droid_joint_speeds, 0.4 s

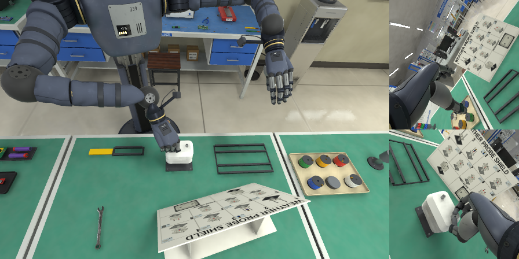R joints 81 23 -104 99 41 -65 82, 552 -9 136, 0 0 -100, 98 20 0, 0, tips 16 35 106, 19 55 108, 7 45 63, -10 43 56, -22 42 51. L joints 108 74 -106 105 77 -34 0, 610 347 347, 42 10 -90, -77 56 -30, 92, tips 15 6 124, 21 -101 125, 4 -100 126, -12 -101 122, -27 -97 106. Torso joints 768. Camera 900 -137 763, -50 32 -80, 45 89 8

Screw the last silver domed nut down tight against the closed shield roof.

[-0.06, -0.19, 0.06, -0.08, -0.03, -0.53, 0.62, 1.00, 0.000, 0.000, 0.000, 0.000, 0.000, 0.000, 0.000, 0.000, 0.000, 0.000, 0.000, 0.000, 0.000, 0.000, 0.000, 0.00, 0.00, 0.00, 0.00, 0.00, 0.00, 0.00, 0.05, 0.000, 0.000, 0.000, 0.000, 0.000, 0.000, 0.000, 0.000, 0.000, 0.000, 0.000, 0.000, 0.000, 0.000, 0.000, 0.001]
